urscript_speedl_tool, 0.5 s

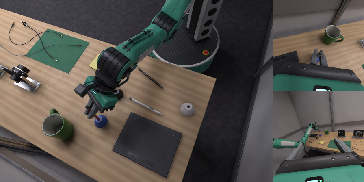R -275 349 950, 7 7 -100, -100 4 -6, 110. L -212 551 184, -54 74 -40, -60 -1 80, 8. Camera 672, -9 90 42, 99 10 0

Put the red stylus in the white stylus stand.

speedl(in_tool([0.000, 0.000, 0.000, 0.00, 0.00, 0.00]), a=5) # right
rq_move(0) # right
speedl(in_tool([-0.034, -0.048, -0.133, 0.00, 0.00, 0.00]), a=5) # left
rq_move(255) # left
